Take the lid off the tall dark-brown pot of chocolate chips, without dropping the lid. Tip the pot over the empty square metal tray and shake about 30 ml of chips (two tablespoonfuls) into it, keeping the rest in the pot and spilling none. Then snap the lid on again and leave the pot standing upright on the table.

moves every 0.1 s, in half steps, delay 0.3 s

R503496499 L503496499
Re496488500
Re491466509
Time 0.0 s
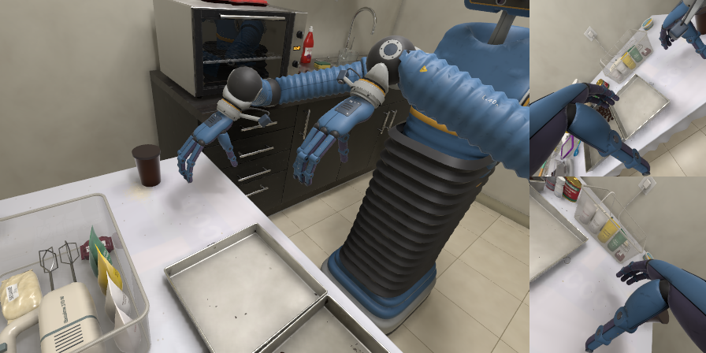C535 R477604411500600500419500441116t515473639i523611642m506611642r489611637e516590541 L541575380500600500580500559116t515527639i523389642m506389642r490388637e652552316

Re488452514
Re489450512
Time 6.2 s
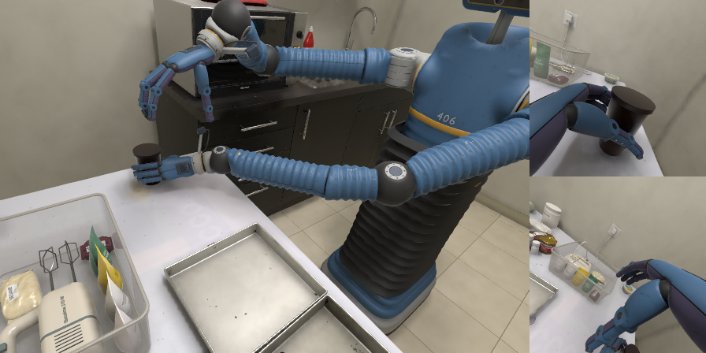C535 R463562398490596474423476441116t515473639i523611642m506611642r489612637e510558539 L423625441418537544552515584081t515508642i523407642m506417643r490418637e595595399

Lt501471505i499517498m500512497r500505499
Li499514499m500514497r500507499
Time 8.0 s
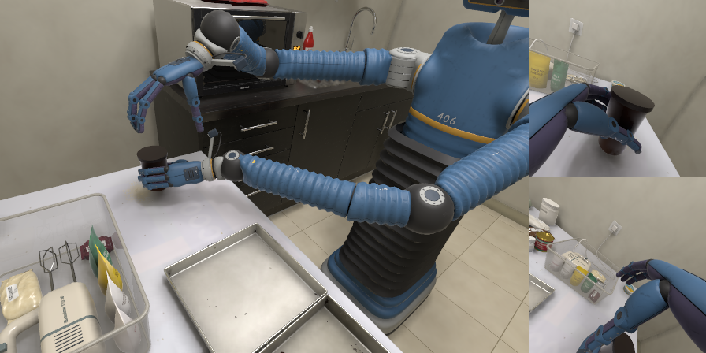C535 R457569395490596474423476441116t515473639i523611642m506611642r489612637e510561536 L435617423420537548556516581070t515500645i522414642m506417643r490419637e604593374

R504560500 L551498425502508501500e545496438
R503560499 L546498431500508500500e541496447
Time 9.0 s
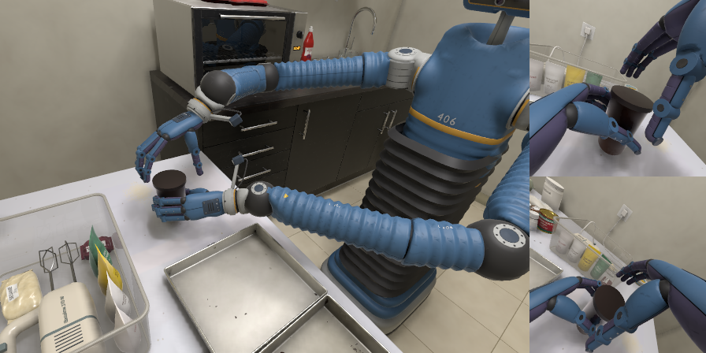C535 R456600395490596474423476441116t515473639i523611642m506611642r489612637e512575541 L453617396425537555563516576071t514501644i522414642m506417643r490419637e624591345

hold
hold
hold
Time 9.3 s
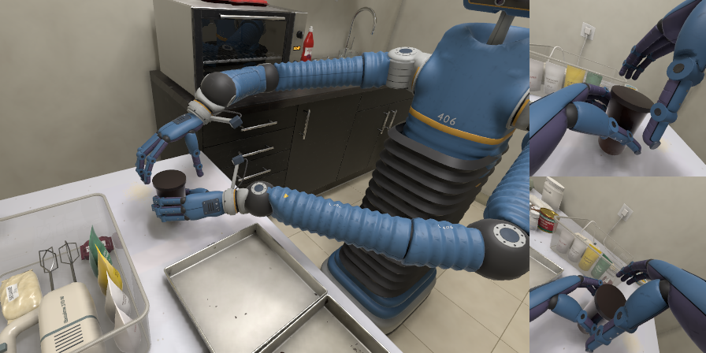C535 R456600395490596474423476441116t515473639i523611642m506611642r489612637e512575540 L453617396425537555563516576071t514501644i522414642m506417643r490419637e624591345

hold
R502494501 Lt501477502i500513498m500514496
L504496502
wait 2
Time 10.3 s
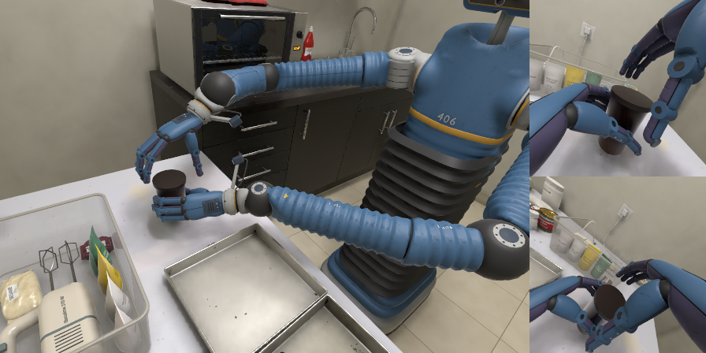C535 R456600395490596474423476441116t515473639i523611642m506611642r489612637e512575541 L453617396425537555563516576072t514503643i523414642m506417643r490419637e624591345

R504506500t500508503i500490500m500490500r500490500
Rt500504502i500495500m500499500r500495500
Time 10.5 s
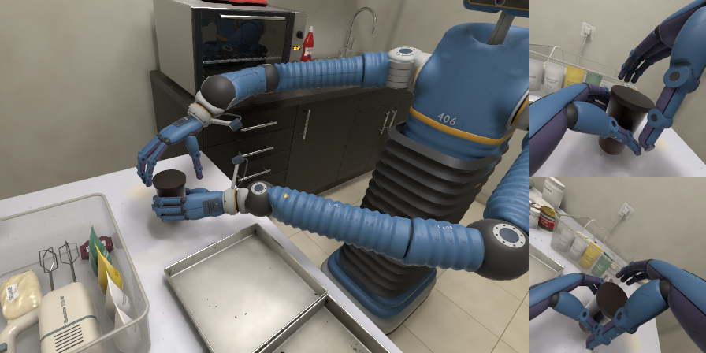C535 R456603395490596475423477441116t515476640i523607642m506607642r489608637e512576541 L454617396425537555563516576072t514503643i523414642m506417643r490419637e624591345

Rt500504501i500501500m500501500r500495500
Rt500506501i500498500m500499500r500496500
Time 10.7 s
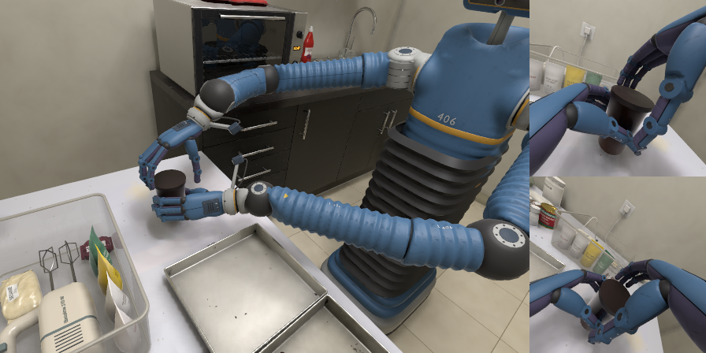C535 R456605395491597476423478441099t515485641i523598642m506599642r490599637e512577540 L453617396425537555563516576072t514503643i523414642m506417643r490419637e624591345

Rt500513503i500492500m500495500r500498500 Lt502475504r500505500
R502496501t500524503i499485500m500491500r500497500
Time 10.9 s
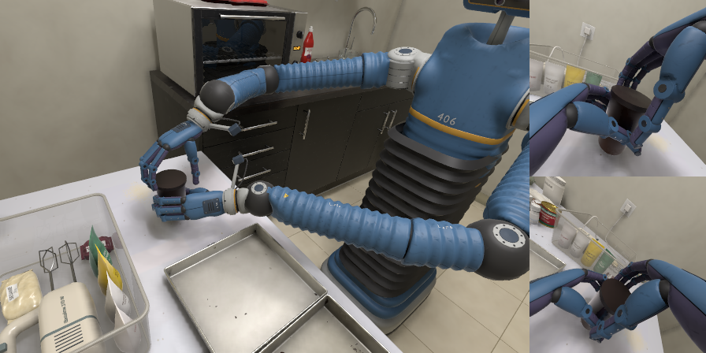C535 R456605395491597476423478441096t515487643i523596642m506598642r490596637e512577540 L454617396425537555563516576072t514503643i523414642m506417643r490419637e624591345

Rt500530501i499482499m500490499r500495500
R504496500r500495500
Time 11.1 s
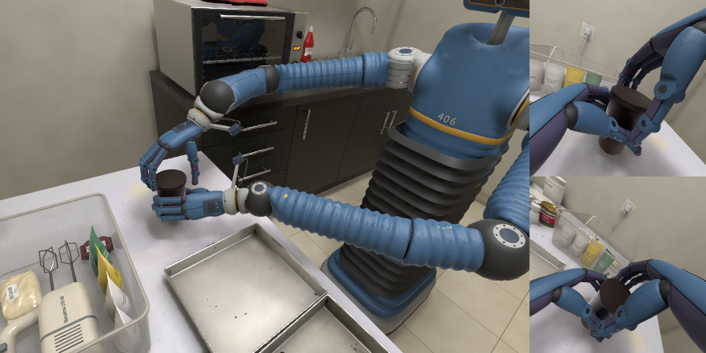C535 R456605395491597476423478441093t515490644i523597642m506599642r489595637e512577540 L454617396425537555563516576072t514503643i523414642m506417643r490419637e624592345

Rt500513501m500493499
Rt501506499i499491500m500495500r500498500
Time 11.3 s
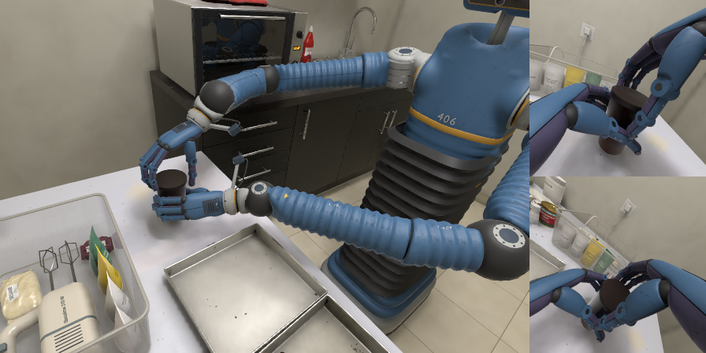C535 R456605395491597476423478441077t515502646i523593642m506595642r489593637e512577540 L454617397425537555563516576071t514502644i523415642m506417643r490419638e624592345

R502492501i499490500m500494500r501499500
R503490499t502518502i498488500
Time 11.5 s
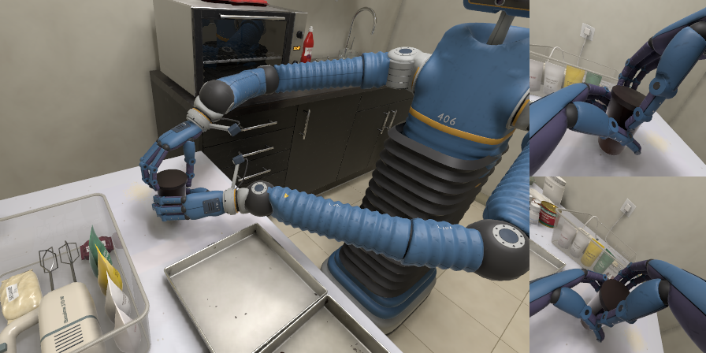C535 R456605395491597476423478441072t515506647i523591642m506594642r489591637e512577540 L454617397425537554563516576070t514501644i523415642m506417642r490419638e624592345

R503486499t502523503i498487499r500499500
R503482499t502525503i498485499m500492499r500499500
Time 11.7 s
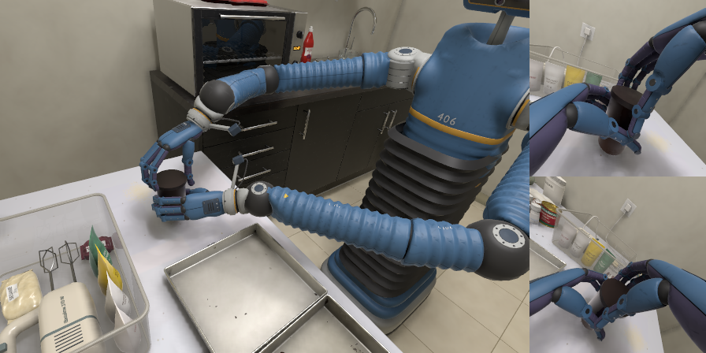C535 R456605395491597476423478441082t514498644i524594642m506596642r489593638e512577540 L453617396425537555563516576070t514501645i523415642m506417643r490419638e624592345

R503476499t502526503i499483499m500491499
R503474499t502527503i499481499m500489499r501497500
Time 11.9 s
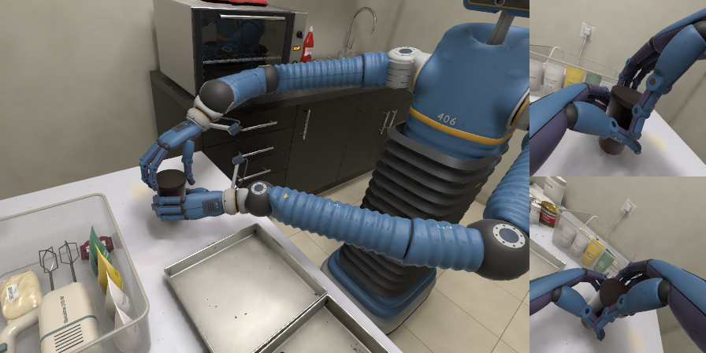C535 R456605395491597476423478440083t515497644i524594642m506597642r490594638e512577540 L453617396425537555563516576070t514501645i523415642m506417643r490419638e624591345

R503474499i498479499m500488499 Li499513499r500503500
R503474499t501525502m500487499
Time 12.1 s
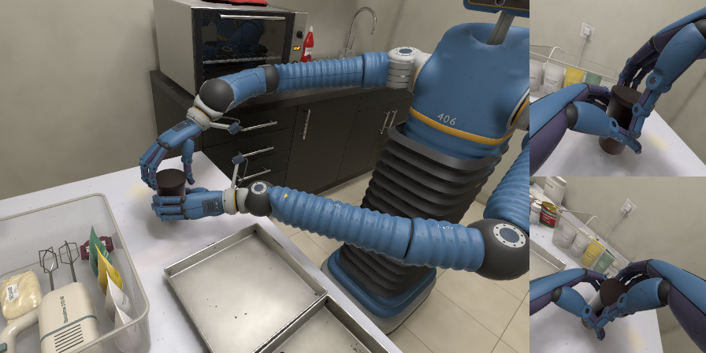C535 R456604395491597476423478440082t515499644i523595642m506598642r489595638e512576540 L453617396425537555563516576070t515501645i523415642m506417643r490419638e624591345

R504474500
R504478500
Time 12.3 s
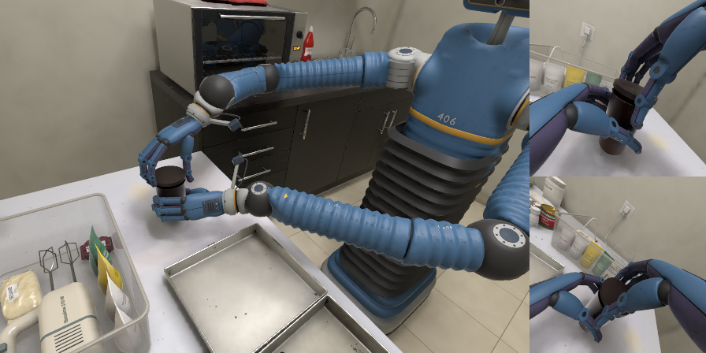C535 R456602395491597476423478441081t516501645i524596642m506598642r489595638e512575540 L453617396425537555563516576070t515501645i523415642m506417642r490419638e624591345

R502484501
hold
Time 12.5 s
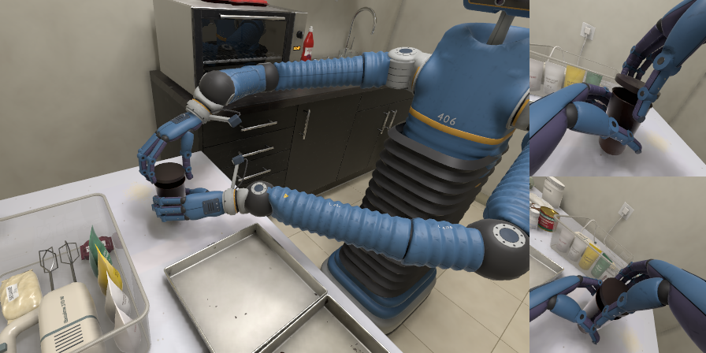C535 R456599395491597476423478441080t516502645i523596642m505598642r489595638e512574540 L453617396425537555563516576070t515501645i523414642m506417643r489419638e624591345

hold
R503496499
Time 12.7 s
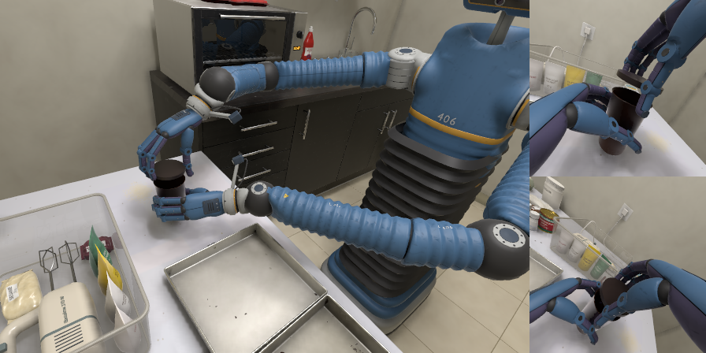C535 R456597395491597476423478441081t516501645i523596642m505598642r489595638e512573540 L453617396425537555563516576070t515501645i523414642m506417643r489419638e624591345

hold
Rt500526502m501488499 Lt501478502r500504499
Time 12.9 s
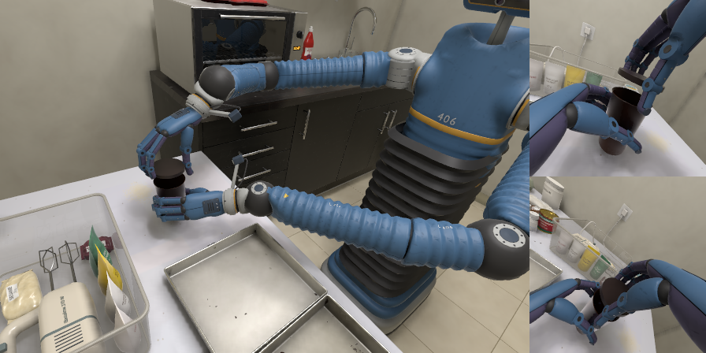C535 R456597395491597476423478441081t516501645i523596642m505598642r489595638e512573540 L453617396425537555563516576070t515501645i523414642m506417643r489419638e624591345

R503492499 L504492497
R504472500 L510478489496500498500
R504448500 L520462479491500495500
R504430500 L537450458483498489500e510412458
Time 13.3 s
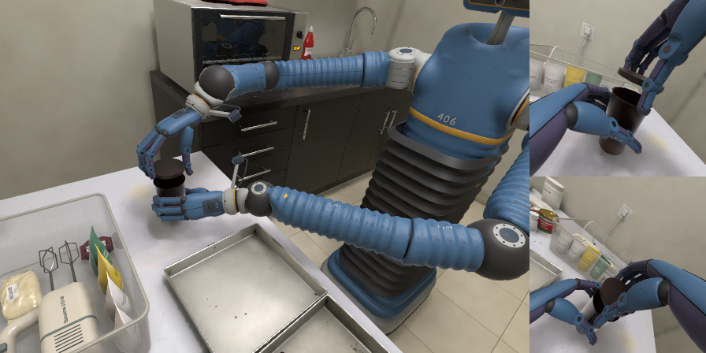C535 R456597395491597476423478441081t516501645i523596642m506598642r489595638e512573540 L453617396425537555563516576070t515501644i523414642m506417643r489419638e624591345

R504428500 L552452441477496484500e520384447
R504438500 L562456426471494481500e530376446
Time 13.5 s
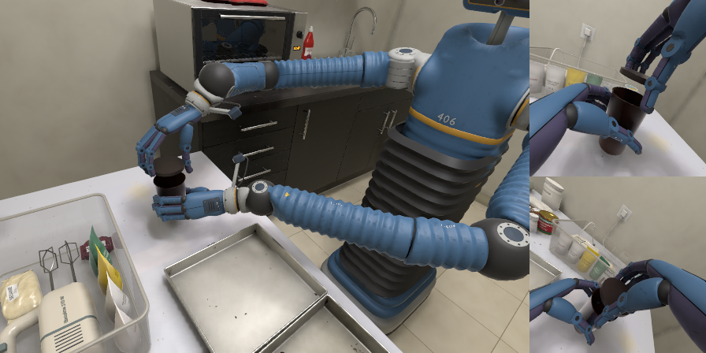C535 R456593395491597476423478441081t515501645i523596642m506598642r489595638e511573540 L454615395425539554563516576071t516502644i523414642m506417643r489419638e624590344

R504460500 L568470420469496477500t500478503e533380452
R503480499 L567478417467496477500e533388461
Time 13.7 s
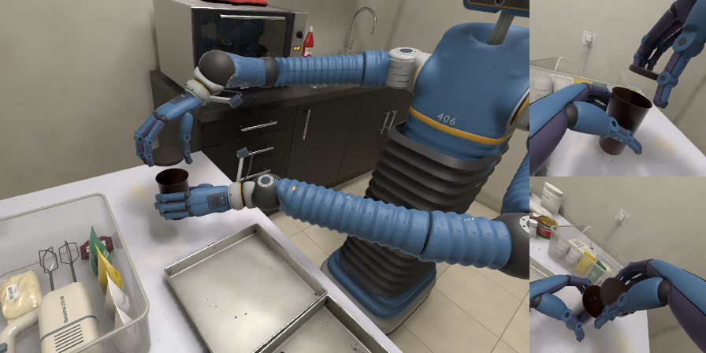C535 R456586395491597476423478441081t515501645i523596642m506598642r489595638e511569539 L459611390426546550563519575071t516502644i523414642m506417643r489419638e626581339

L567480417467494477500e533394470
R502494501 L568484420469494477500e529404479
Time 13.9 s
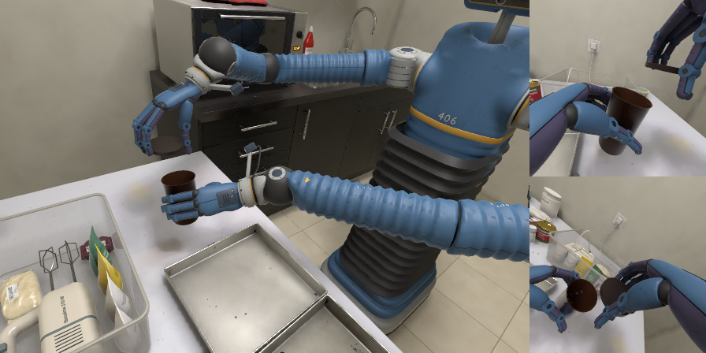C535 R456580395491597476423478441081t515501645i523596642m506598642r489595638e511566538 L468607379430558541563523574071t516502644i523414642m506417643r489419638e633562329

L565488421467496477500e531410484
L563494424467496477500t499478502e525424490
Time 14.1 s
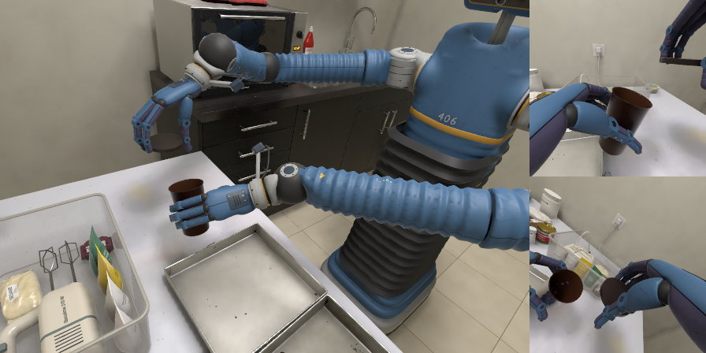C535 R456579395491597476423478441081t515501645i523596642m506598642r489595638e510565538 L473606372433566534563526573070t516501645i523414642m506417643r489419638e635556327

L562500426467494477500e521436495
R503496499 L559506429467494477500e516442499
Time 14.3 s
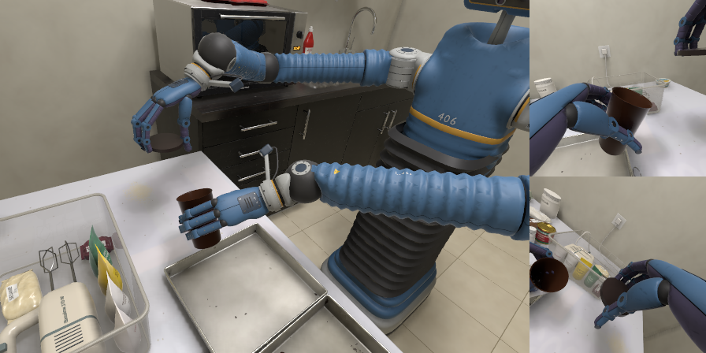C535 R456579395491597476423478441081t515501645i523596642m506598642r489595638e510565538 L480606363438574525564529571070t516501645i523414642m506417643r489419638e639546324

L557512432467494477500e508452502
L551518439467494477500e501464507
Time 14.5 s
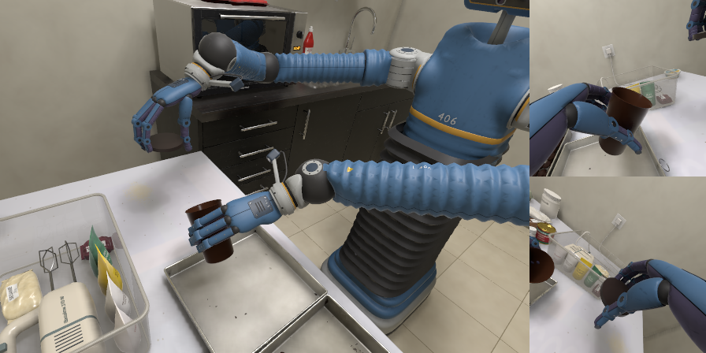C535 R456579395491597476423478441081t515501645i523596642m506598642r489595638e510565538 L487606355444581514565533569071t515502644i523414642m506417643r489419638e643537322

L546514445467496477500e497466510
L539512455470496476500e485470517
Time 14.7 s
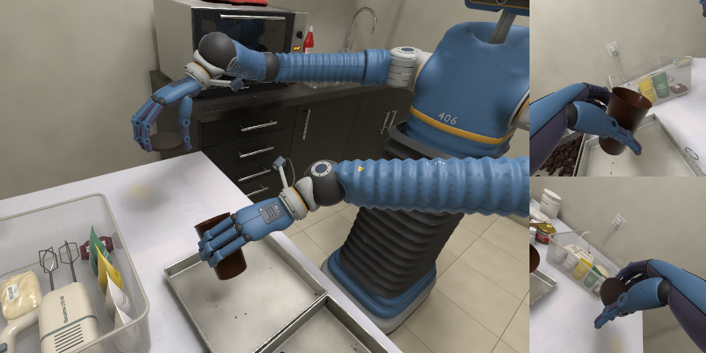C535 R456579395491597476423478441081t515501645i523596642m506598642r489595638e510565538 L493608346451587503566535566072t515502644i523414642m506417643r489419638e646531322

Rt500527502r501497499 L531514466470496476500
L516514481468498475500e467502521
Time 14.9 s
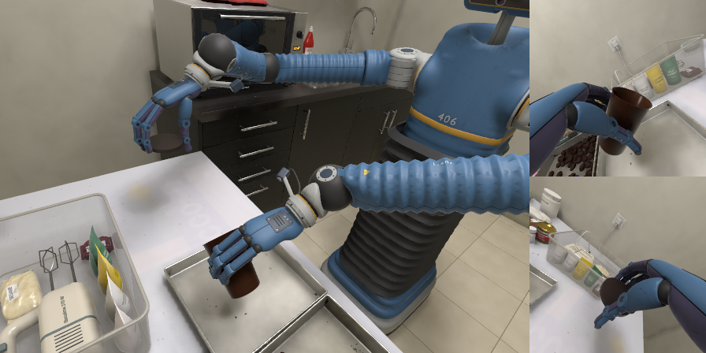C535 R456579395491597476423478441081t515501645i523596642m506598642r489595638e510566538 L499610339458590492568537563072t515502644i523414642m506417643r489419638e647527322

L505512494468500475500e458510526
L498514504471500474500
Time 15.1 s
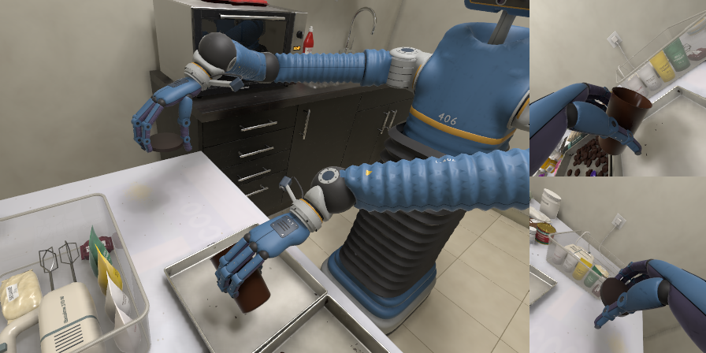C535 R456579395491597476423478441081t515501645i523596642m506598642r489595638e510565538 L503612334466592481570538560072t515502644i523414642m506417643r489419638e647523323

L495508511471498474500e445512537
L493504514470498476500e446522535
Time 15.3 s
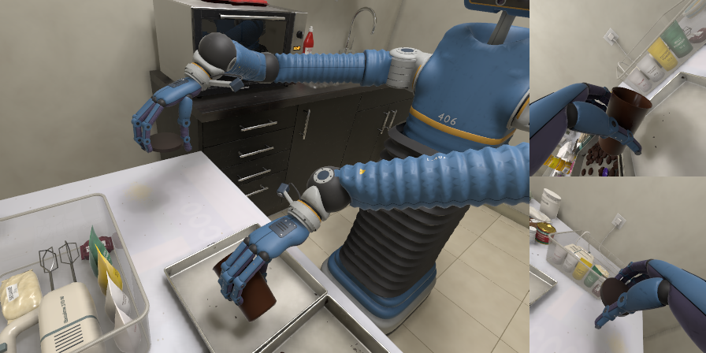C535 R456579395491597476423478441080t515502645i523596642m506598642r489596637e510566538 L505614332475592470574538556072t515502644i523414642m506417643r489419638e645521325

L494504512472500477500e443516541
L493502510475500478500e447508543
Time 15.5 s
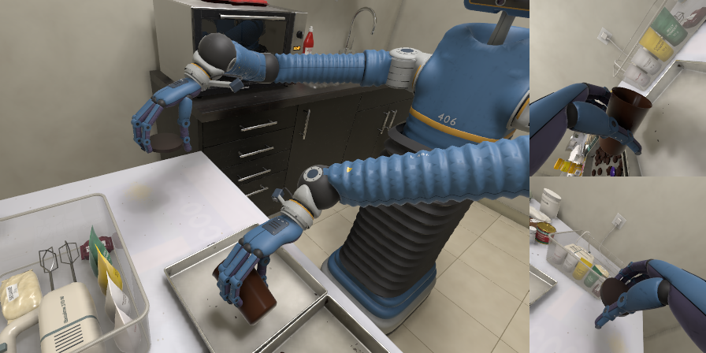C535 R456579395491597476423478441080t515502645i523596642m506598642r490596637e510566538 L505616332486590458578536551072t515502644i523414642m506417643r489419638e637522330

L495502509480500483500t499478503m500514497e460520529
Rt502527502m501487498r500496500 L497498505488500489500e476520517
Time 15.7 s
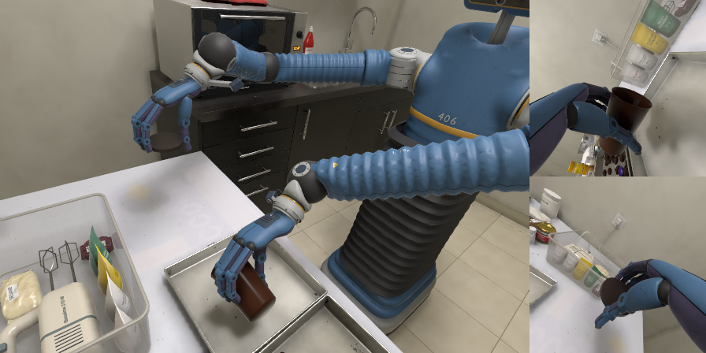C535 R456579395491597476423478441080t515502645i523596642m506598642r490596637e510565538 L504616333492587451580535548072t515502644i523414642m506417643r489419638e635523331

hold
hold
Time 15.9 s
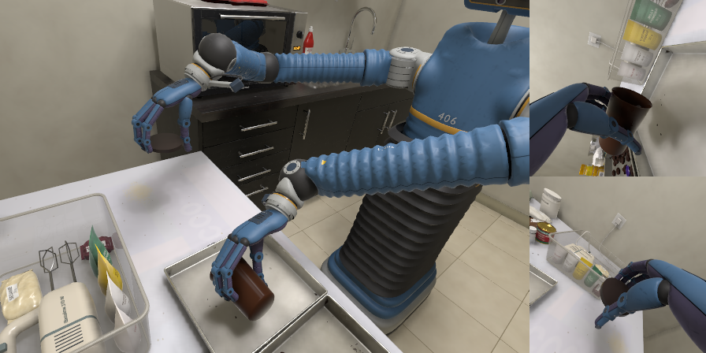C535 R456579395491597476423478441080t515502645i523596642m506598642r490596637e510565538 L504617333499582443583532545072t515502644i523414642m506417643r489419638e630523335

hold
hold
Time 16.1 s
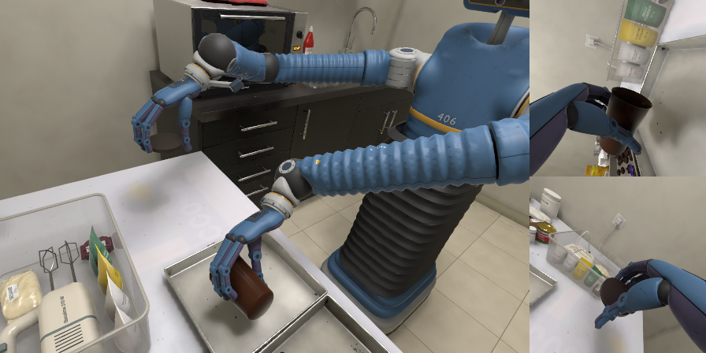C535 R456580395491597476423478441080t515502645i523596642m506598642r489596637e510566538 L503617333502580440584531544071t514502644i523414642m506417643r489419638e628524337

hold
hold
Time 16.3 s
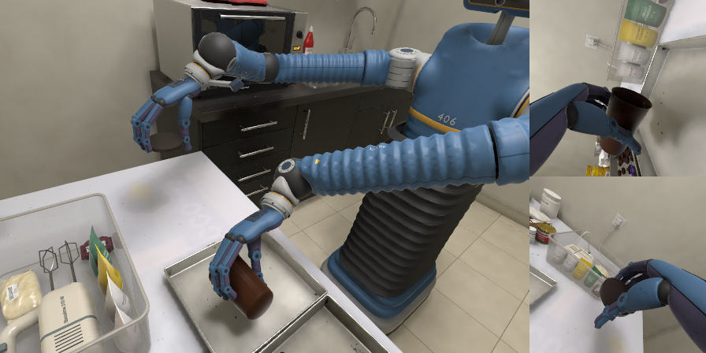C535 R456579395491597476423478441080t515502645i523596642m506598642r489596637e510566538 L503617333502580440584531544071t514502644i523414642m506417643r489419638e628524337

hold
hold
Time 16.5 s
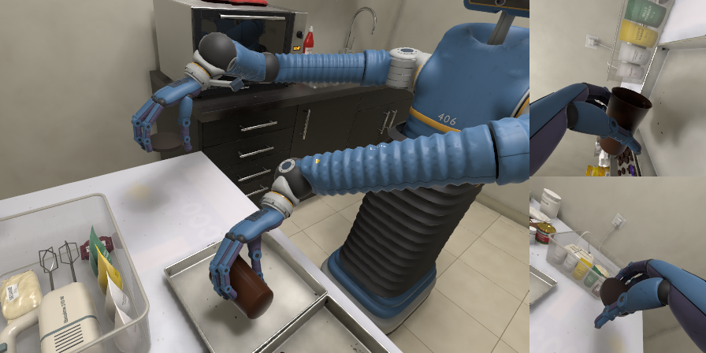C535 R456579395491597476423478441080t515502645i523596642m506598642r489596637e510566538 L503617334502580440584531544071t514502644i523414642m506417643r489419638e628524337

hold
hold
